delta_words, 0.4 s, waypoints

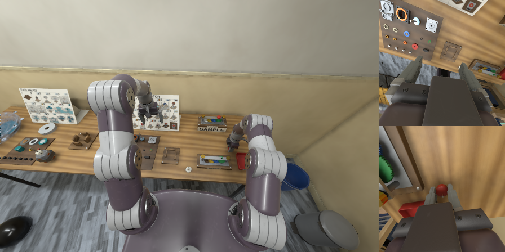R 302 824 473, 0 100 0, 5 0 100, 29. L -216 555 503, 0 100 0, 100 0 9, 94. Base. Camera 861, 0 77 64, 100 0 0

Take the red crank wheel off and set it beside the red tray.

R right 3 down 23 away 3 tipaway 0 close 29 L right 0 tipaway 0 B500500500
